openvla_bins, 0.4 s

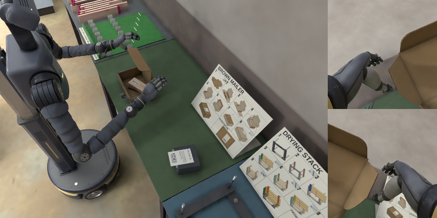R -25 -133 1301, 63 -31 71, 33 -72 -61, 83, tips 15 -3 124, 21 96 125, 4 95 125, -12 97 122, -28 97 106. L -183 -407 1500, 92 23 33, -39 67 63, 83, tips 15 3 125, 21 -96 126, 4 -96 125, -12 -96 122, -28 -97 106. Base. Camera 1933, 0 -61 -79

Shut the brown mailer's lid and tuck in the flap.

125 124 120 126 137 139 221 128 128 128 128 128 128 128 128 128 128 128 128 128 128 128 126 125 127 132 123 115 222 128 128 128 128 128 128 128 128 128 128 128 128 128 128 128 128 128 128
